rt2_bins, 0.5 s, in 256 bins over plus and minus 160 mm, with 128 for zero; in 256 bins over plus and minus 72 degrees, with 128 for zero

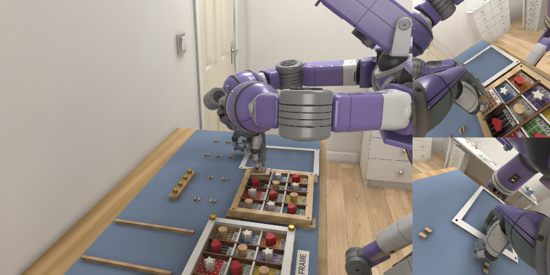R 505 -77 17, 0 0 -100, -100 0 0, 14, tips 18 27 107, 18 67 107, 6 44 75, -10 40 66. L 440 99 69, -10 12 -99, 11 99 10, 12, tips 15 -32 124, 24 -59 126, 6 -60 125, -10 -43 56. Base. Camera 289 1052 531, 29 -89 -37, -96 -29 -5

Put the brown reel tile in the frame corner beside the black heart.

0 127 127 122 128 128 128 219 128 128 128 128 128 128 128 128 128 128 128 128 129 128 122 127 132 126 255 128 128 128 128 128 128 128 128 128 128 128 128 128 128 128
